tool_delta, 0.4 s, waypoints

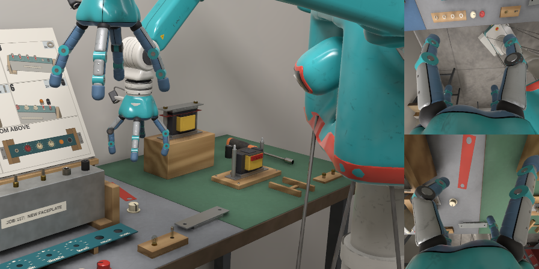R -129 366 1249, 0 100 0, 100 0 1, 100, tips 0 -56 123, 94 0 111, 0 57 124, -93 0 112. L -120 134 778, 0 100 0, 4 0 100, 126, tips 0 73 123, 73 0 123, 0 -73 123, -73 0 123. Base. Camera 1324, 1 25 97, 100 -3 0

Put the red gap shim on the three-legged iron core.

R508486516500500481485t500509500i502500498m500493500r497500497
